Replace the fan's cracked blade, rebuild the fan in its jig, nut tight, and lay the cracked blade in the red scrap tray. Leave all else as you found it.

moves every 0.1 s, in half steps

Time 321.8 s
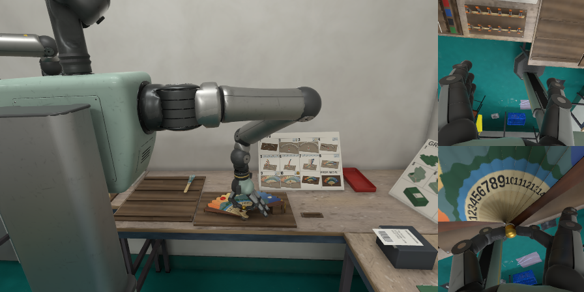C520 R517647461505600498588495452014t500483628i523590639m500514630r477594636e557533420 L335554498500600500599500489126t500576645i523426647m500426647r477426647e291478439

R499498496500608500500i500499500
R499498496500610500500
R499498499500610500500m500490495r500496502
R499498499500610500500
R499498499500610500500r500496502e501498496
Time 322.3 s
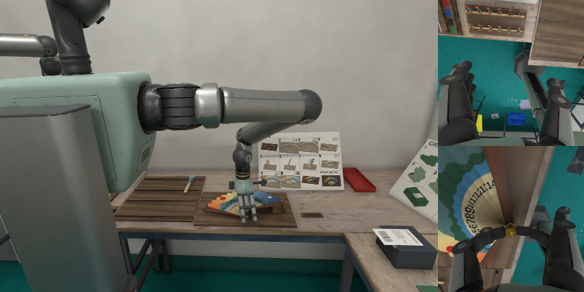C520 R517647461500600494504494400013t500483628i523584643m500514630r477586641e558535418 L335554498500600499599500489126t500576645i523426647m500426647r477426647e291478439

R499498499501610499500r500495503
R497498500501612499500
R499498499500610500500
R499498499500610500500
R499498499500610500500
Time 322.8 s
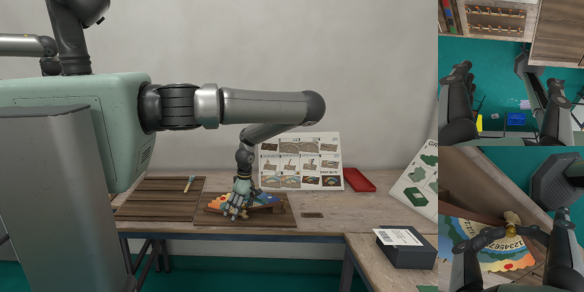C520 R516647461496600497416495446014t500483628i523584643m500514630r477581644e559535415 L335554498500600500599500489126t500576645i523426647m500426647r477426647e291478439

R500498500501610501500
R500498500501612501500e501494490
R500498500500610500500
R500498500500612500500
R500500497500610500500
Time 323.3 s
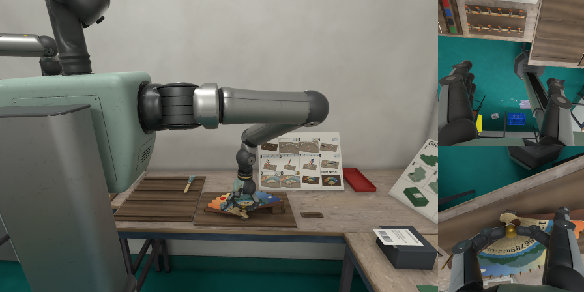C520 R516647462495600502411494545013t500483628i523584643m500514630r477581644e559535411 L335554498500600499599500489126t500576645i523426647m500426647r477426647e291478439

R500498500500610500500
R501498499500610500500
R501498499501610499500
R500498497500612500500
R499498499500604500500e498500513
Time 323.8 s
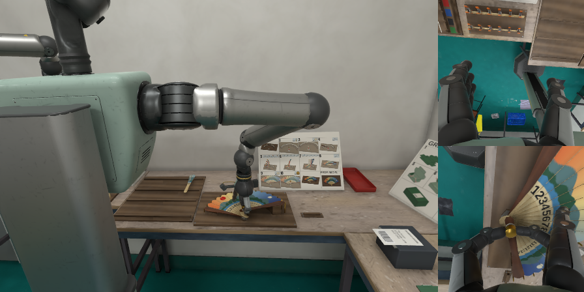C520 R517647462499600505493495600013t500483628i523584643m500514630r477581644e559536410 L335554498500600499599500489126t500576645i523426647m500426647r477426647e291478439

R499498499500566500500
hold
R500498497
hold
hold
